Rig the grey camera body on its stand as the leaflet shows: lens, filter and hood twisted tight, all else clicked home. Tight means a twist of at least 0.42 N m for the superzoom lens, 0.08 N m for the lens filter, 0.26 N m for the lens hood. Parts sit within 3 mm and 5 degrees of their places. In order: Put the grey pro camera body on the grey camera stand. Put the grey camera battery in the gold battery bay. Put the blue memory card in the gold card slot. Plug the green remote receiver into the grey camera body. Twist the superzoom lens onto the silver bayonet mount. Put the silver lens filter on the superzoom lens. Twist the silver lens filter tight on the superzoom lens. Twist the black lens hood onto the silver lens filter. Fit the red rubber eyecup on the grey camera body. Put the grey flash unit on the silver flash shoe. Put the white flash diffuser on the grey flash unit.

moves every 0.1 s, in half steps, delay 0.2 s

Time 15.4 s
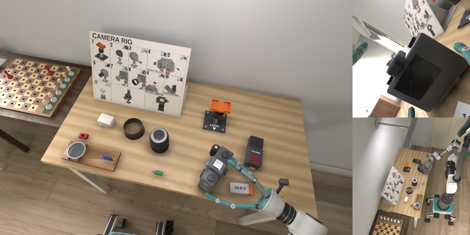C559 R544670295419499558499600500175t500403699i583548700m417548700e589601195

R498468504457480447500
R496470505455480443500
R496472508454482442500
R494472509454482442500
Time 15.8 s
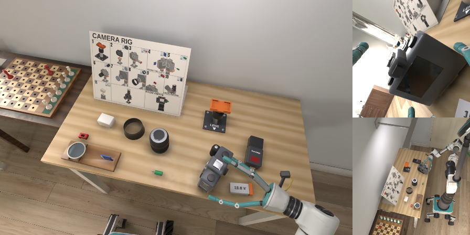C559 R544669295417531546525595481175t500403699i583548700m417548700e587593189

R491472508454482442500
R489472509456482441500
R488472511455484439500
R486472512456486438500
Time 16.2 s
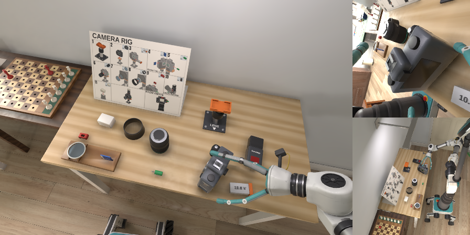C559 R543667295430568524557573462175t500403699i583548700m417548700e588586193

R484474513456488438500
R483474514458490437500
R479472516461494435500
R478468517464496435500
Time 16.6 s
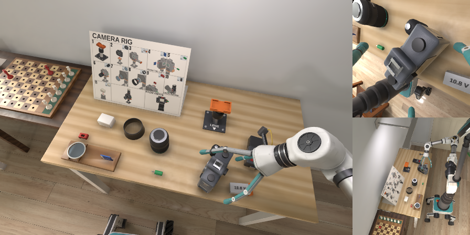C559 R543664295459591498581536453175t500403699i583548700m417548700e592592210

R477468516475498445500e493596656
R479470512484500458500
R479472509491502468500
R480476506494502473500e486500569
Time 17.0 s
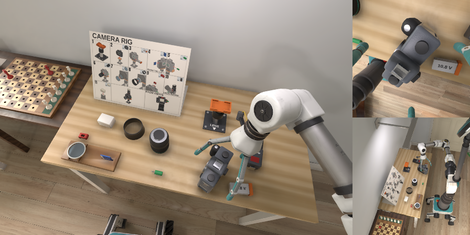C559 R542660297490598481587499451175t500403699i583548700m417548700e593609237

R479478509494502473500e489470563
R475470509506504479500e494446535
R468454514527512494500
R466458513540514507500
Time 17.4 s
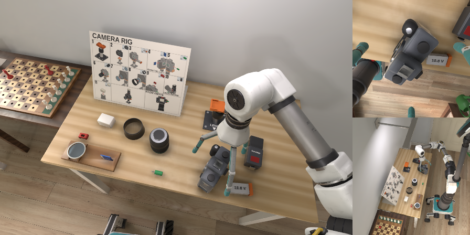C559 R539656299505598479585484450175t500403699i583548700m417548700e591607249

R474482508537512512500
R485506503521506510500
R494514502509504506500
hold
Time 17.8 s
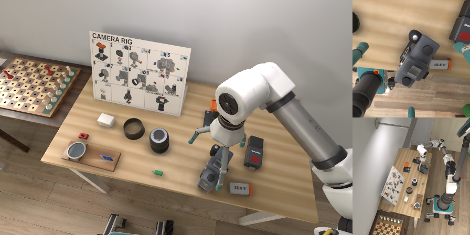C559 R535652302502600497582497443175t500403699i583548700m417548700e592602241

hold
hold
R497520499
R496544498
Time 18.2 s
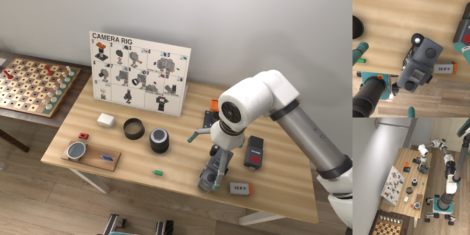C559 R535654303500600500581500442175t500403699i583548700m417548700e593603240

R496564498502500499500
R496566498
R496554498
R496538498
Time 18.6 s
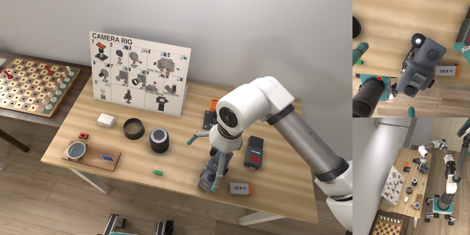C559 R534662303500600500581500442175t500403699i583548700m417548700e593604238

R496520498
hold
hold
R499498498
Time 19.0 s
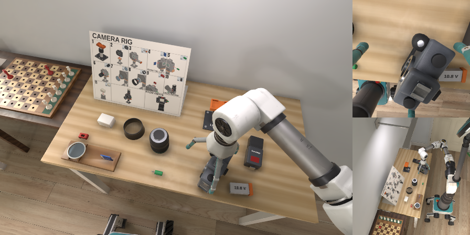C559 R534669303500600500581500442175t500403699i583548700m417548700e593605237

hold
Rt500503500i498499500m502498500
Rt500509500i493496500m507496500
Rt500512500i490494500m510494500
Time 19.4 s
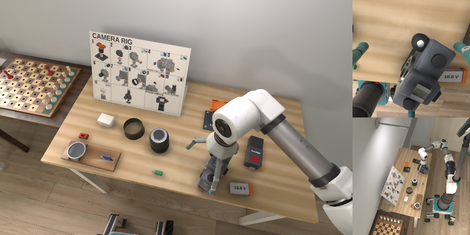C559 R534669303500600500581500442175t500404700i582548700m418548700e593605237

Rt500512500i491494500m510494500
Rt500512500i501501500m499501500
Rt500511500
Rt500511500
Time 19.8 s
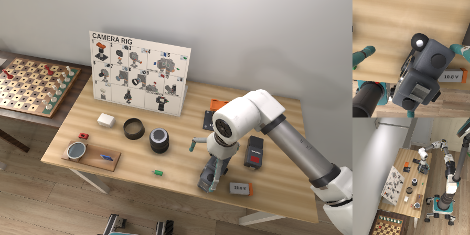C559 R534669303500600500581500442158t500421700i577543699m423543699e593605237

Rt500511500
Rt500511500
Rt500511500
Rt500512500
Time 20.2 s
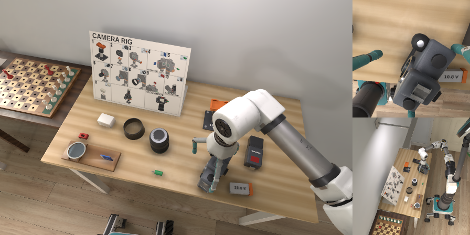C559 R534669303500600500581500442151t500435700i578546699m422546699e593605237

Rt500501500i498499501m502499501
Rt500509500i483490504m517490504
Rt500502500i498499500m502499500
Rt500505500i501501500m499501500
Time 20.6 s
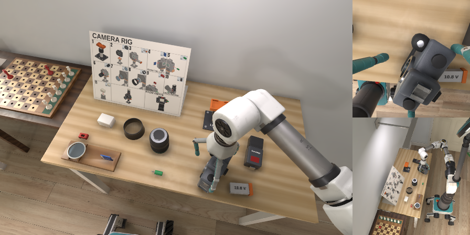C559 R535669303500600500581500442139t500447700i577543700m424543700e593605237

Rt500509499i485493503m515493503
Rt500526496i462479505m538478505
Rt500539491i440466501m560466501
Rt500531491i438468499m562468499
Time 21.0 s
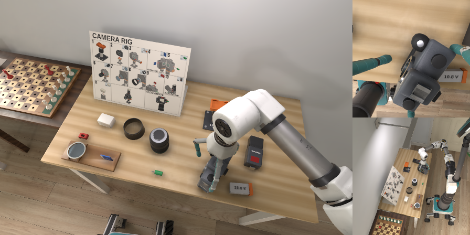C559 R535668302500600500581500442121t500468697i576537701m425537701e593605237

Rt500515495
Rt500513496
Ri438475499m562475499
R494498499
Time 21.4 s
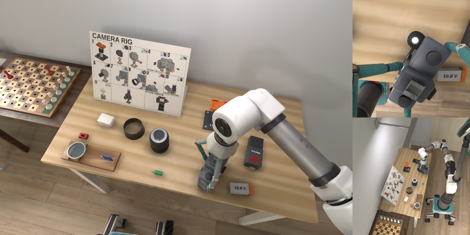C559 R535668302501600500581499442112t500477695i575533701m425533701e593605237

R496488501
R496476501
R494470499i438476499m562476499
R496466498t500516495i439478499m562479499
Ri439479499
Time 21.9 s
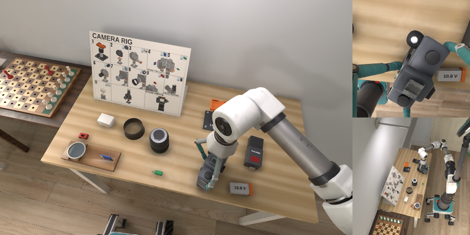C559 R534667303500600500581500442113t500474695i575531701m425531701e593605238

R496476498
hold
hold
Rm562480499
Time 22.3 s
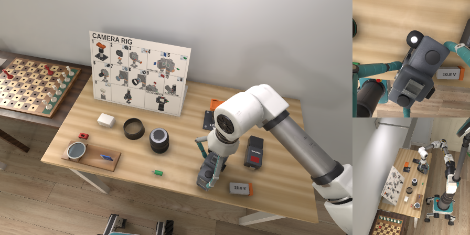C559 R534664303500600500581501442113t500475695i575532701m425531701e593604238

R498484501502498499500
R499452510502488499500
R500416522500476500500
R499388534499466498500
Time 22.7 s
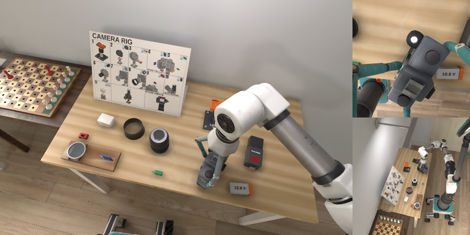C559 R534662303500600501582501443113t500475695i575532701m425531701e593604238

R501382540499458498500e490484557
R502384542499454498500t500515496i438479499e488480558
R503392544499452498500e486474558
R503400544499452498500i439480499m562481499e485470553
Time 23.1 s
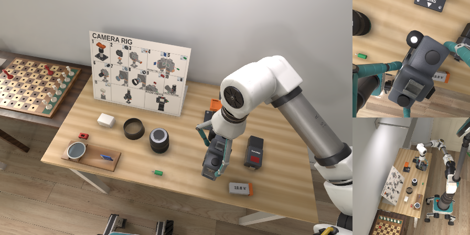C559 R535644310499600500593501463113t500475695i575532701m425531701e591602248

R504410545499452498500e486458543
R504416543500452500500e486452533
R504424543500452500500e484440527
R506430544500452500500e483440526
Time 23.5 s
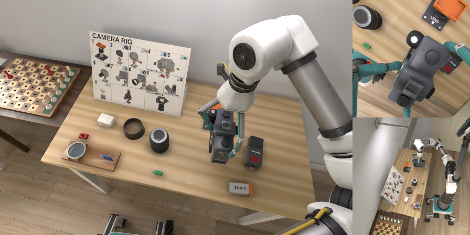C559 R537628319499600499600501495113t500475695i575532701m425532701e588595257

R506438544502452499500i438480499e484444523
R506444544502452499500e484456520
R507450543500452500500e482456519
R507454543500452500500m563481499e483464521
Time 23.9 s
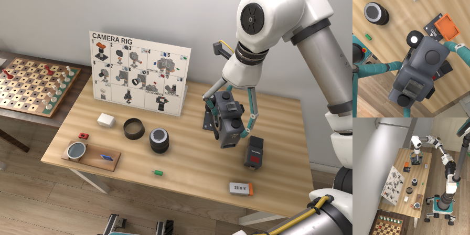C559 R538619327499600498597502524113t500475695i575532701m425532701e585585262

R506460542500452500500e481466522
R507466543500452500500e483474521
R507472543500452500500e481474522
R509478542500452500500e482474519
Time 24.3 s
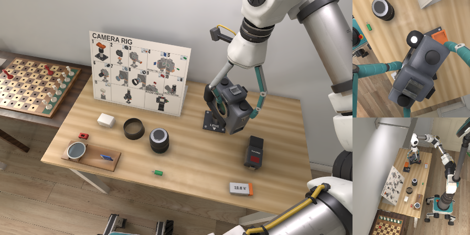C559 R540614334498600496588503548113t500475695i575532701m425532701e581579267

R509484542500452500500e483468511
R509492542501452502500e484468508
R509498542501452502500i438481499e484470508
R509506542501452502500m563481499e484484516
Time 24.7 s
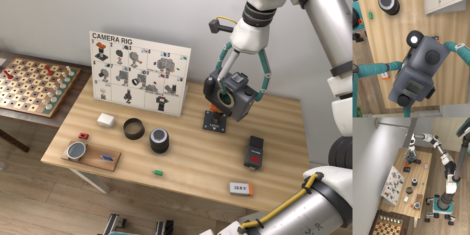C559 R542613342498600495570505571113t500475695i575532701m425532701e578573270

R509512542501452502500e484494523
R511522541501452502500e487506523
R512532540501452502500e489514524
R514552539501452502500e492522524
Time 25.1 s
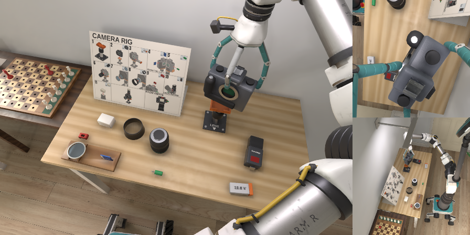C559 R544616349498600494547506588113t500475695i575532701m425532701e575571274

R512564536501456502500
R507564524501468502500m563482499
R503550512t500514496
R498526501i437481499
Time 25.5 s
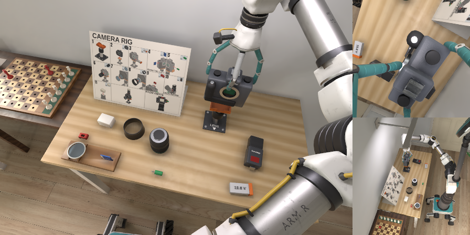C559 R547628356498600493522507597113t500475695i575532701m425532701e574575277

Rm563481499
R495492496502500499500
hold
hold
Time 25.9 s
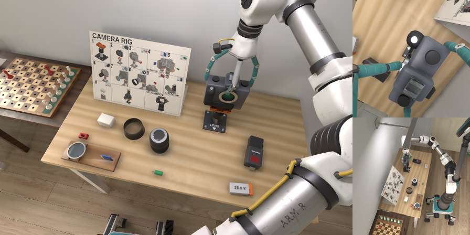C559 R547632357498600494520507598113t500475695i575532701m425532701e574577277

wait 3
R497488495
hold
R497488495501500502500
hold
hold
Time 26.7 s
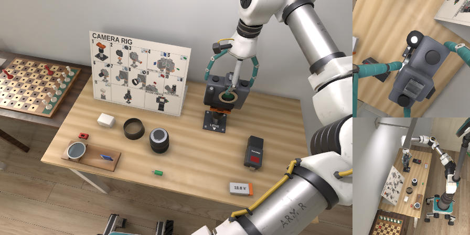C559 R547632357499600494520507598113t500475695i575532701m425532701e574577277

R495500496503500501500i436482499
R495508496
R495516496
R496516498t500513497
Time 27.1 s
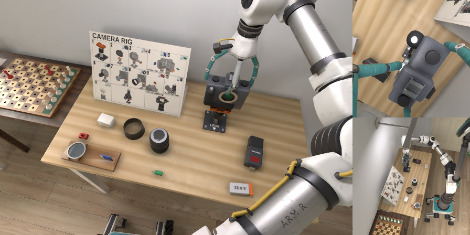C559 R547633356498600494520506598113t500475695i575532701m425532701e575578277

R496512498
R498506497
Rm564481498
hold
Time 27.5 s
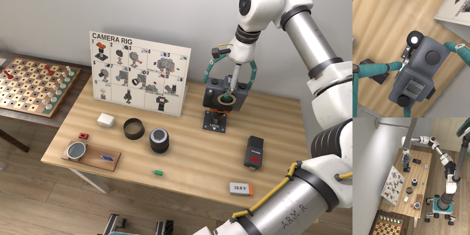C559 R547636357498600495520505598112t500475695i575532701m425532701e576579276

hold
R498492497
R498480497
R495478496
R495478496t500513496
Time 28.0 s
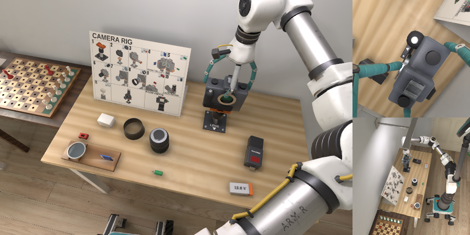C559 R547636357498600495520505598112t500475695i575532701m425532701e575579277

hold
hold
hold
R493490497
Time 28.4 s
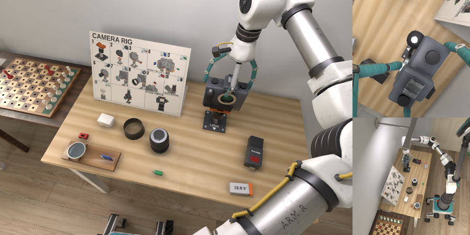C559 R547634356498600494520506598113t500475696i575532701m425532701e575579277

R492492496
R492494496
R498496497m565482498
R502496499
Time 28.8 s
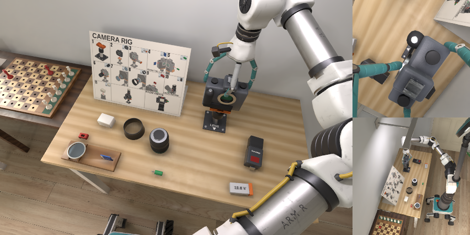C559 R546635356498600494520506598113t500475696i575532701m425532701e575579277

Rm564482498
R502494499
hold
R502494499t500512496m565482498
